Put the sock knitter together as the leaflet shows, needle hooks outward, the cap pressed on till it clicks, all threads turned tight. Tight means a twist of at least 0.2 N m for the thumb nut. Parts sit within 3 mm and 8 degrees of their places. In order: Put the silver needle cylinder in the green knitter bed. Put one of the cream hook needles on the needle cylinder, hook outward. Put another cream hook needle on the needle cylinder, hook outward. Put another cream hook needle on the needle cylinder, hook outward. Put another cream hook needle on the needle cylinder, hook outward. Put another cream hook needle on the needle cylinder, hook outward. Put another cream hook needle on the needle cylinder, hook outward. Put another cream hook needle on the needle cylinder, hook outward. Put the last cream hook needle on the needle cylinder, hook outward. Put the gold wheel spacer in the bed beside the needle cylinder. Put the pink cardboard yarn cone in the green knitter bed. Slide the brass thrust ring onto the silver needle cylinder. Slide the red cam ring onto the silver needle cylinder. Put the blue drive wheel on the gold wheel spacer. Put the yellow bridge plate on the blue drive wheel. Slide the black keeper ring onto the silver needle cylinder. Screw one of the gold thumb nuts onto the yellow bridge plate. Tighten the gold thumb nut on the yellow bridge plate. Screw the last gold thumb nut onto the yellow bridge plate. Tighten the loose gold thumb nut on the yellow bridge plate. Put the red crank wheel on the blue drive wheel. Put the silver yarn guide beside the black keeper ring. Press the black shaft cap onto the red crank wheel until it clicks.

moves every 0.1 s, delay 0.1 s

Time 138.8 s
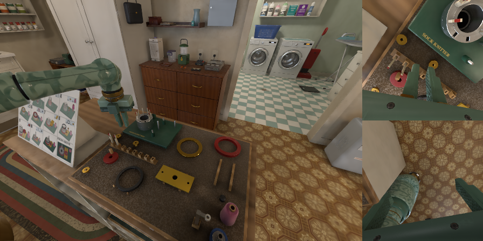C537 R610559258499600500591501459110e628525192 L439589361501600501600499495013e388532308

L484507485499523500500
L490506490499514500500
L495503495499507500500
hold
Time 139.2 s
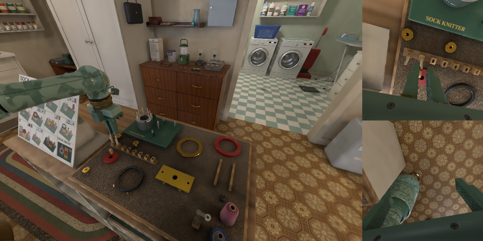C537 R610559258499600500591501459110e628525192 L431592354501600500591500459013e381536301

L500500499
L500500499
hold
hold
L500506500
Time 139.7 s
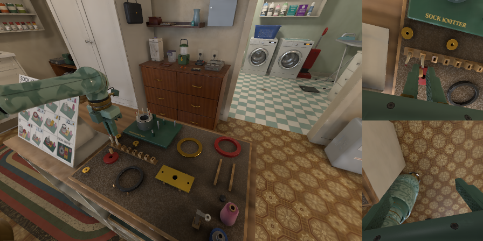C537 R610559258499600500591501459110e628525192 L431592354501600500591499458013e381536301

L500513500
L499516500
L500515500
L500509499501500500500
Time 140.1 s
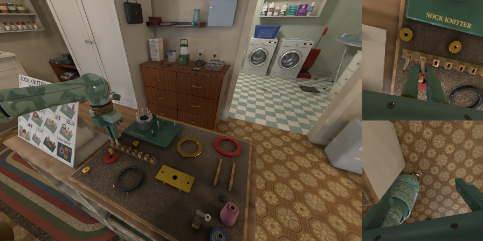C537 R610559258499600500591501459110e628525192 L431599354501600500591499458013e381537301

hold
hold
hold
L500499500500500500486
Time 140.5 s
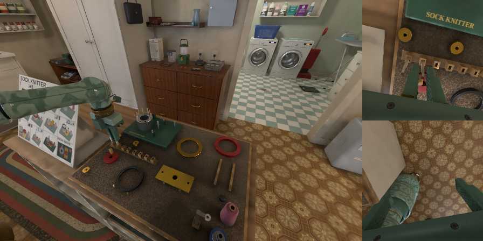C537 R610559258499600500591501459110e628525192 L431599354501600501591500458013e381537301

hold
hold
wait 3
L500484500
L501471500
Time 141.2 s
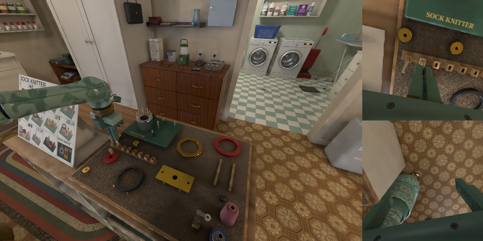C537 R610559258499600500591501459110e628525192 L431599354501600501591500458003e381537301

L504473504
L509482511e510489512
L516487522e519486520
L522487530
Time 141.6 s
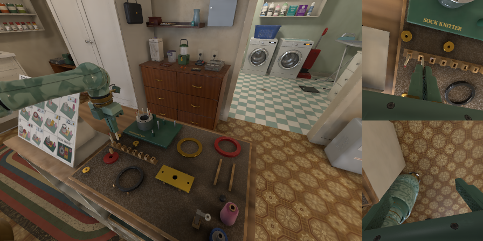C537 R610559258499600500591501459110e629525192 L433589357501600500591500458003e383534303

L526486533
L527486534
L524489530501501500500
L520492525
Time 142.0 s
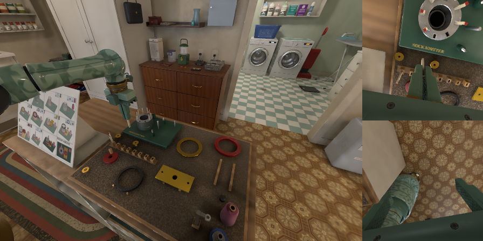C537 R610559258500600500591500459110e628525192 L444583371500600499591500458003e397528315

L514498518
L509502511
L504503505
L501501501
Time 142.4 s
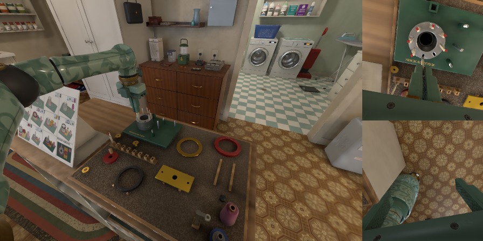C537 R610559258499600500591501459110e628525192 L451582379500600500590500457003e407527321

hold
hold
L499501500
L499502500500501500500
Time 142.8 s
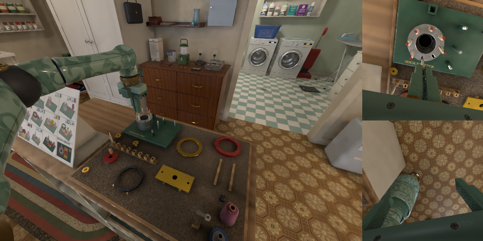C537 R610559258499600500591501459110e628525192 L451582380500600500590500457003e407527321

L499504500
L500506500
hold
hold
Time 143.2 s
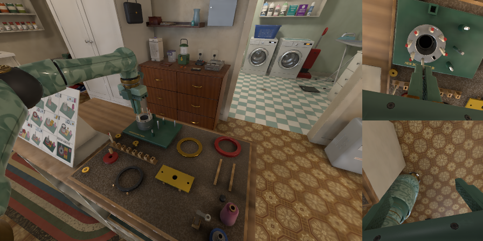C537 R610559258499600500591501459110e628525192 L451584380500600500590500456003e407528321

hold
L499507499
L499514499
L500517500
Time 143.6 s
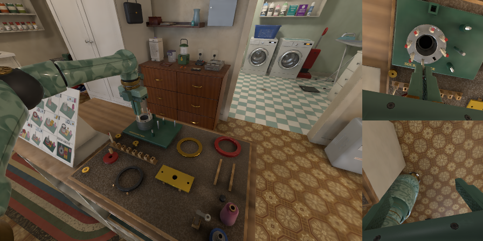C537 R610559258499600500591501459110e628525192 L451586380500600501590500456003e407529321

L500516500
L500509500
hold
hold
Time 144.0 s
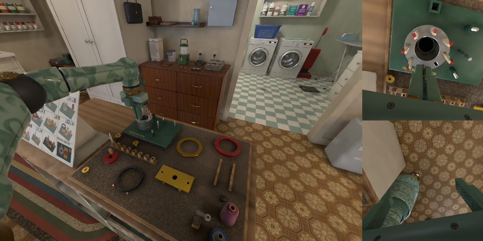C537 R610559258499600500591501459110e628525192 L451592380500600500590500456003e407531322

L500500499500500500510
hold
hold
L500499500
L500491500
